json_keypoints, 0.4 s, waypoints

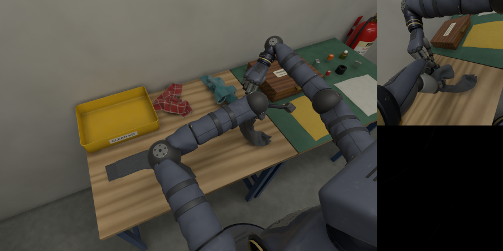R 595 -216 192, -12 23 -97, -44 86 26, 10, tips 15 35 124, 23 59 125, 6 59 125, -10 40 66, -22 39 60. L 484 -154 210, -3 -11 -99, -78 62 -5, 12, tips 21 -45 122, 23 -98 127, 7 -47 126, -10 -43 56, -22 -42 51. Base. Camera 113 302 875, 54 -24 -81, -42 -91 -1
{"right": {"points": [609.3, -243.0, 308.3, 601.7, -228.4, 188.5, 588.4, -202.7, 196.3], "thumb": [14.8, 34.5, 124.4], "index": [23.4, 59.4, 125.5], "middle": [6.2, 59.5, 125.2], "ring": [-9.8, 40.0, 65.9], "little": [-21.6, 39.1, 59.6]}, "left": {"points": [487.8, -140.0, 328.7, 471.8, -143.6, 208.7, 497.1, -163.7, 210.3], "thumb": [21.4, -45.5, 122.3], "index": [23.1, -98.3, 126.6], "middle": [6.6, -47.4, 126.0], "ring": [-9.8, -42.7, 55.8], "little": [-22.0, -41.8, 50.8]}, "base": [0.0, 0.0, 0.000]}

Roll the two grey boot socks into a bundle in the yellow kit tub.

{"right": {"points": [609.4, -243.5, 308.0, 601.7, -228.8, 188.2, 588.5, -203.3, 195.9], "thumb": [14.6, 34.8, 124.8], "index": [23.4, 59.5, 125.5], "middle": [6.2, 59.6, 125.2], "ring": [-10.6, 40.0, 66.2], "little": [-21.3, 38.4, 59.5]}, "left": {"points": [490.0, -138.1, 331.2, 474.8, -141.9, 211.2, 498.7, -161.0, 212.7], "thumb": [15.4, -44.8, 122.5], "index": [23.1, -99.6, 126.9], "middle": [6.3, -43.2, 123.5], "ring": [-10.0, -42.4, 56.2], "little": [-21.3, -41.3, 51.1]}}
